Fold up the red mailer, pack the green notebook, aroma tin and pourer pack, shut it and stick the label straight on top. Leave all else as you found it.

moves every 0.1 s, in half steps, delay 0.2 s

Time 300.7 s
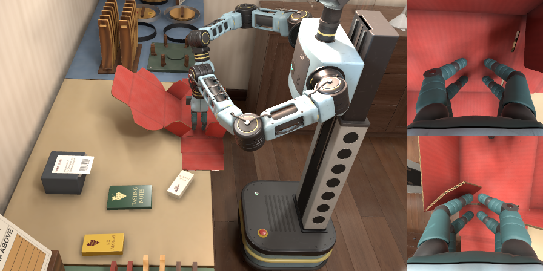C540 R516729592522591465402521493006t518489631i519512631m481510631r481490631e556679671 L507735552500600499506499400028t519522631i519478630m481478630r481522631e545688486

R531512473517496485500 Lt500505502i500494501m500494501
R529506481 Lt500506502i500494501r500503501
R523502487 Li500494501
R510498496500498500500t500494500i500506500m500506500r500494500 Lt500506501
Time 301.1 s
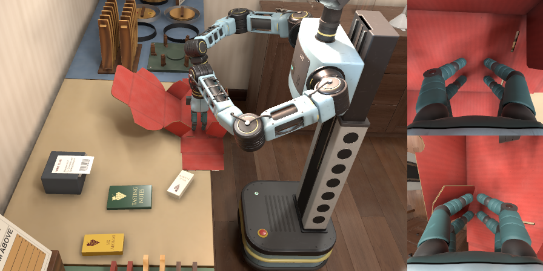C540 R521732586534591477406533494005t518490631i519511631m481510631r481490631e548680660 L507735552500600500506500400029t519522631i519476631m481475631r481524631e545688486

R478484503497496512500t500485500i500512500m500512500r500488500e498488502 Lt500506501
R448468510495488524500t500483499e496472504
R440452509506472538500t500486499e486460491 Lt500506501i500497501m500498501r500501501
R448440500518456545500t500491499 Lt500507501m500499501
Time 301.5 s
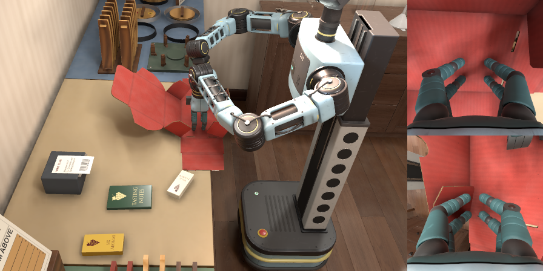C540 R521731586532592478405531493019t518482631i519517631m481517631r481483631e548680660 L507735552500600500506500400032t518523631i519474631m481474631r481525631e545688486

R458434496524442549500 Li500498501
R462436496524434545500t500499500 Lr500501500
R462442502520428535500t500501501 Lm500500501r500501500
R458448508513422525500t500503501 Lt500503501i500499500m500501500r500501500
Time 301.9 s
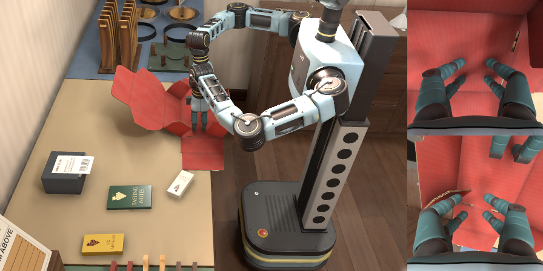C540 R512722587513599491405509471036t518470630i519522631m481522631r481478631e545673658 L507735552500600500506500400035t518526631i519474632m481474632r481525632e545688486

R457452514507416514500t500505501
R455456518502412506500t500506500 Li500499500r500500499
R455458520502410502500e496476492 Lt500502501m500502500r500499500e502504500
R457462520500414502500e498476494 Li500499500
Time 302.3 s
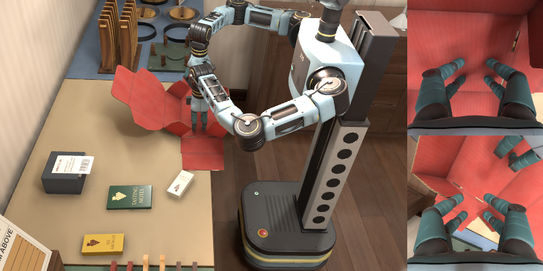C540 R505714588501600500426500433032t518474631i519522631m481522631r481478631e543667654 L507735552500600500506500400035t518526631i519474631m481474632r481525631e545688486

R471472513500436502500t500501500 Lt500501500i500501500m500502499
R482484507 Lm500503499
hold
R498498500
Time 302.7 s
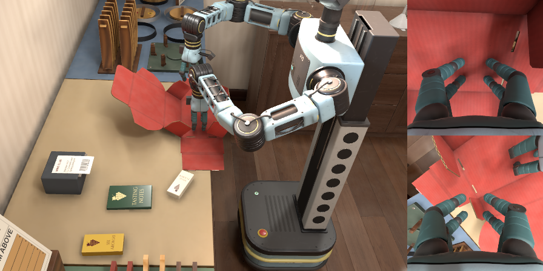C540 R499708592500600500462500408029t518477631i519523631m481522631r481478631e543663653 L507735552500600500506500400035t518526631i519474631m481475631r481524631e545688486

Lt501500500
Li500502500m500499500
R524502501502492506500 Lt500499501
R566504503503480518500 Li500503500
R604508506503468530500
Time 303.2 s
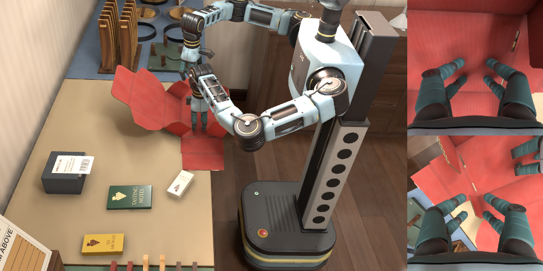C540 R498708592500600500464500407029t518478631i519523631m481522631r481478631e543663653 L507735552500600500506500400035t519526631i519474631m481477631r481524631e545688486

R628510506504460536500 Lt500499500
R628516508504460536500 Li500504499
R614522507503462530500
R586532504503470524500 Lt500498500
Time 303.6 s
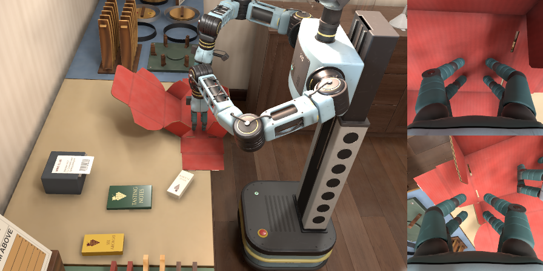C540 R513709593483599500480497402029t518478631i519523631m481522631r481478631e550664665 L507735552500600500507500400034t519525631i519474631m481476631r481524631e545688486

R554544502501480516500 Li500503500r500501500
R524554501500488508500 Li500501500m500501500
R502560498e504518502 Li500499500
R492552498t500504500i500494500m500496500r500505500 Lr500502500
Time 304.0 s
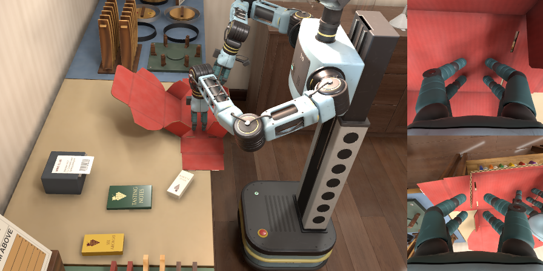C540 R526714594470595498496497400029t518478631i519523631m481522631r481478631e554667670 L507735552500600499506499400030t519525631i519478631m481475631r481523631e545688486

R492534498
Rt500504500m500496500r500505500 Lm500501501
Rt500504500i500494500m500496500r500505500 Li500499501
Rt500504500i500494500m500496500r500505500
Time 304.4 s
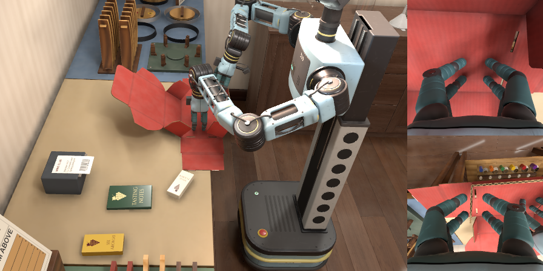C540 R525722594470595497498497400021t518481631i519518631m481520631r481481631e554669670 L507735552500600499506499400031t519525631i519477631m481475631r481524631e545688486

Rt500504500i500494500m500496500r500505500 Lt500498500r500499500
Rt500504500i500494500m500496500r500505500 Li500499500
Rt500504500i500494500m500496500r500505500 Lt499497500
Rt500504500i500494500m500496500r500505500
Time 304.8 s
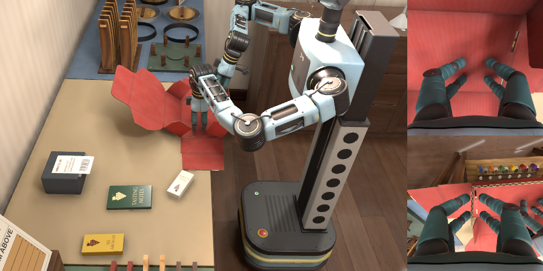C540 R525722594469595497498497400012t518485631i519513631m481516631r481485631e554669670 L507735552500600500506500400032t519525631i519477631m481476631r481525631e545688486

Rt500504500i500494500m500496500r500505500
Rt500504500m500496500r500505500 Lm500501500
Rt500499500i500499499m500496500r500505499 Lt500497500
Rt500499500i500499499m500498500r500504500
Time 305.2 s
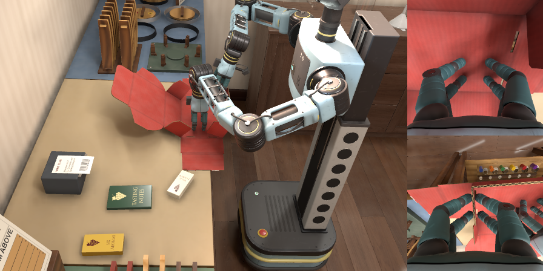C540 R525722594470595497498497400001t518489631i519506632m481511631r481491631e554669670 L507735552500600500507500400032t518524631i519476631m481476631r481524631e545688486

Rt500506498i500489495m500493497r500508496
Rt500512495i500481491m500485492r500516491 Lm500502500
Rt500516492i500476486m500479488r500522486
Rt500514493r500521487
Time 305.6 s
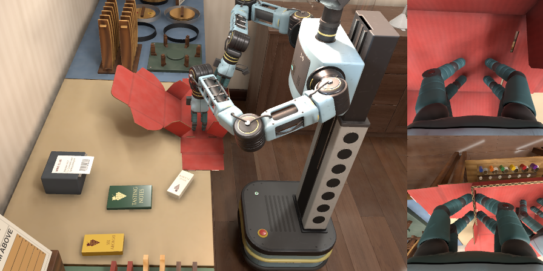C540 R525722594470595497498497400000t518490631i519506631m481509631r481494631e554669670 L507735552500600500506500400032t519524631i519476631m481475631r481524631e545688486

Rr500520488
R494500498502498492500
R484502495505494476500
R474504495506492462500
R470506495504492452500
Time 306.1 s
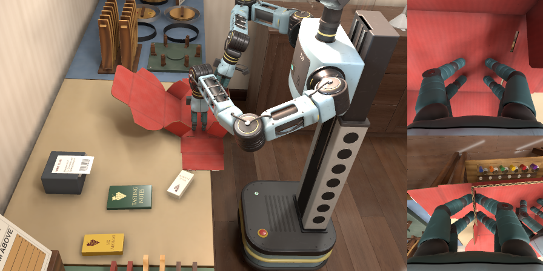C540 R525722594470595497498497400000t518491630i519505631m481508630r481495630e554669670 L507735552500600500506500400032t519524631i519476631m481476631r481524631e545688486

R468508495502496450500
R468510497502498448500 Li500501500
R470514497502500448500 Lm500503500
R472516497502500448500
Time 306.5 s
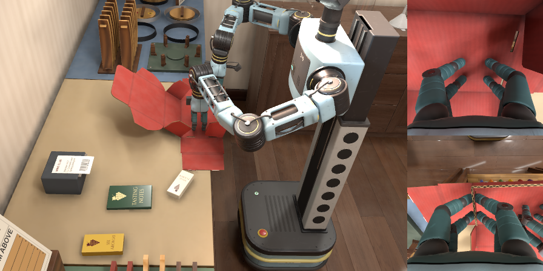C540 R521723593494600500502500400000t518491630i519505631m481508630r481495630e550669665 L507735552500600500506500400032t519524631i519476631m481476631r481524631e545688486

R478514497500500458500
R486508497501500474500
R494504498499500488500
Ri500477486m500482490r500519489
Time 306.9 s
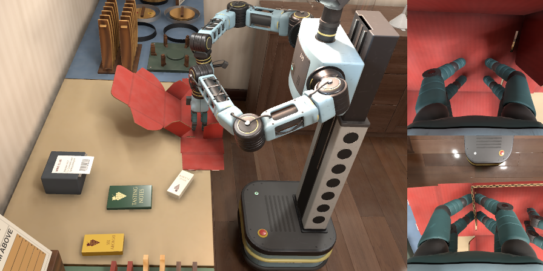C540 R517726593524597501502500400000t518491630i519505631m481508630r481495630e545672656 L507735552500600500506500400031t519524631i519476631m481476631r481524631e545688486

hold
Li500500501
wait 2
Rt500507497i500488494m500491496r500510496 Lm500501500
Rt500501500i500501500m500500501r500501500
Rt500498500i500502500m500502500r500498500 Li500499500
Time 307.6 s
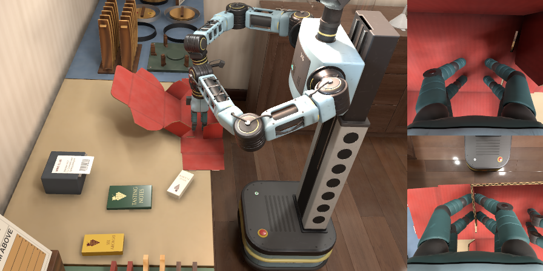C540 R516726593527596500502500400000t518491631i519504631m481508629r481495630e544672656 L507735552500600500506500400031t518524631i519477631m481477631r481524631e545688486

Rt500496500i500504500m500504500r500496500
Rt500490500i500514500m500511500r500489500
Rt500489500i500514500m500512501r500487500 Lm500499500
Rt500494500i500511500m500507501r500490501
